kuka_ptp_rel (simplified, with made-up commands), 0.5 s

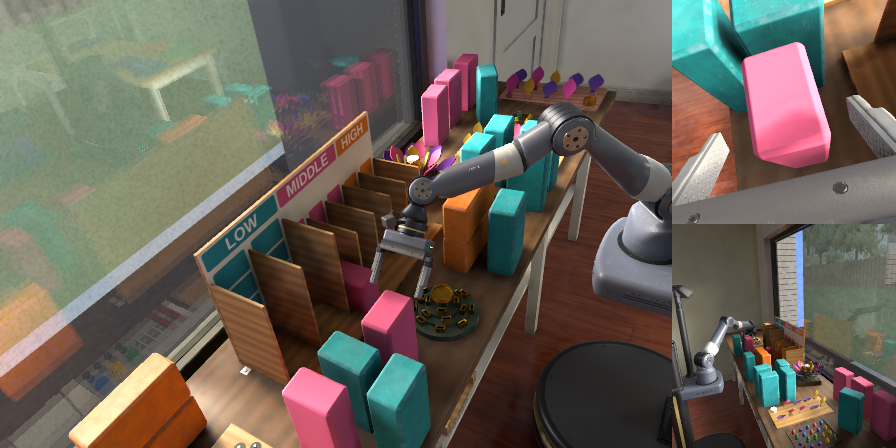R joints -41 55 46 -139 -55 -67, 516 556 261, -1 70 -71, 100 1 0, 105. Torso joints 576. Base. Camera 42 1259 1094, 53 -60 -60, -81 -56 -16

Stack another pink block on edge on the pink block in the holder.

PTP_REL {A1 -2.62, A2 6.47, A3 -4.82, A4 -0.23, A5 3.13, A6 0.82}
GRIP(99.2)
